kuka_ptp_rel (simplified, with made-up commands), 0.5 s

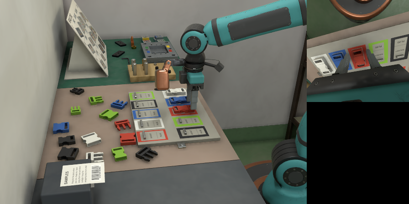R joints 26 -21 130 0 70 -20, 390 -161 46, 1 0 -100, 10 99 0, 49. Camera 756 857 614, -20 -86 -47, -97 23 -1

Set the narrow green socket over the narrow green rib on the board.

PTP_REL {A1 -11.42, A2 6.86, A3 -5.73, A4 0.12, A5 -0.94, A6 36.77}
GRIP(49.3)
